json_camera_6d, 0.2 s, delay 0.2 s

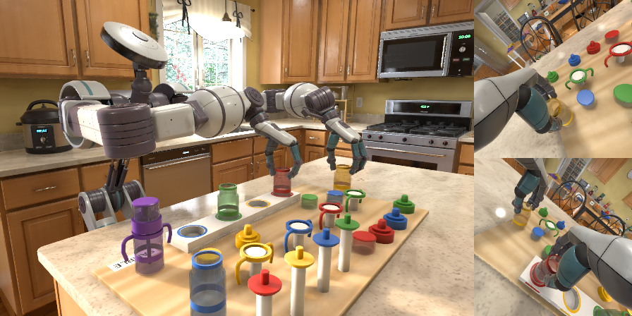R 148 44 1036, 2 98 17, 83 8 -55, 43, tips 21 25 153, 34 88 155, 8 89 155. L 367 31 1093, 0 98 21, -74 -14 66, 52, tips 22 -22 153, 34 -93 155, 9 -94 154. Base. Camera 373, 0 -98 -21
{"right": {"position": [0.148, 0.044, 1.036], "rotation": [0.550, -0.158, 0.820, 0.835, 0.078, -0.545], "gripper": 0.043, "thumb": [0.021, 0.025, 0.153], "index": [0.034, 0.088, 0.155], "middle": [0.008, 0.089, 0.155]}, "left": {"position": [0.367, 0.031, 1.093], "rotation": [-0.675, 0.153, -0.721, -0.737, -0.141, 0.661], "gripper": 0.052, "thumb": [0.022, -0.022, 0.153], "index": [0.034, -0.093, 0.155], "middle": [0.009, -0.094, 0.154]}, "base": [0.000, 0.000, 0.000]}

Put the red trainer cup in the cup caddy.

{"right": {"position": [0.148, 0.046, 1.036], "rotation": [0.551, -0.158, 0.820, 0.834, 0.080, -0.545], "gripper": 0.066, "thumb": [0.021, 0.013, 0.153], "index": [0.033, 0.101, 0.155], "middle": [0.008, 0.099, 0.155]}, "left": {"position": [0.368, 0.034, 1.093], "rotation": [-0.676, 0.153, -0.721, -0.737, -0.140, 0.661], "gripper": 0.039, "thumb": [0.022, -0.027, 0.153], "index": [0.034, -0.084, 0.155], "middle": [0.009, -0.088, 0.154]}, "base": [0.000, 0.000, 0.000]}
